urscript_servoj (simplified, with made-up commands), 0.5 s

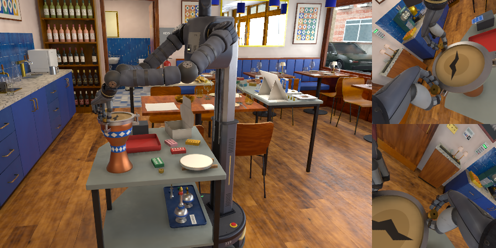R joints 49 8 -59 77 8 -89 75, 621 -41 297, 0 1 -100, 91 -41 0, 24, tips 15 27 124, 24 66 125, 6 66 126, -10 40 66, -22 39 59. L joints 58 23 -55 54 84 -64 -55, 655 133 296, 0 0 -100, -35 94 0, 24, tips 15 -27 124, 24 -66 126, 7 -67 125, -10 -40 65, -21 -39 59. Torso joints 930. Base. Camera 921 1419 666, -45 -84 -30, -88 47 0
right: servoj([0.8474, 0.1401, -1.0317, 1.3423, 0.1453, -1.5541, 1.3130])
right: rq_move(191)
right: set_thumb([0.015, 0.027, 0.124])
right: set_index([0.024, 0.066, 0.125])
right: set_middle([0.006, 0.066, 0.126])
right: set_ring([-0.010, 0.040, 0.066])
right: set_little([-0.022, 0.039, 0.059])
left: servoj([1.0122, 0.3984, -0.9663, 0.9355, 1.4634, -1.1155, -0.9577])
left: rq_move(190)
left: set_thumb([0.015, -0.027, 0.124])
left: set_index([0.024, -0.066, 0.126])
left: set_middle([0.007, -0.067, 0.125])
left: set_ring([-0.010, -0.040, 0.065])
left: set_little([-0.021, -0.039, 0.059])
set_torso([0.930])
set_base([0.000, 0.000, 0.0000])

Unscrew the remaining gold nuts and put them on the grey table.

right: servoj([0.8587, 0.2886, -1.0634, 1.4371, 0.3682, -1.2714, 0.9028])
right: rq_move(244)
right: set_thumb([0.017, 0.051, 0.117])
right: set_index([0.022, 0.055, 0.122])
right: set_middle([0.005, 0.055, 0.121])
right: set_ring([-0.010, 0.040, 0.062])
right: set_little([-0.021, 0.040, 0.056])
left: servoj([0.8970, 0.4683, -0.9249, 1.2240, 1.0529, -0.9826, -0.2289])
left: rq_move(242)
left: set_thumb([0.017, -0.048, 0.118])
left: set_index([0.022, -0.056, 0.122])
left: set_middle([0.006, -0.057, 0.121])
left: set_ring([-0.010, -0.040, 0.063])
left: set_little([-0.020, -0.039, 0.056])
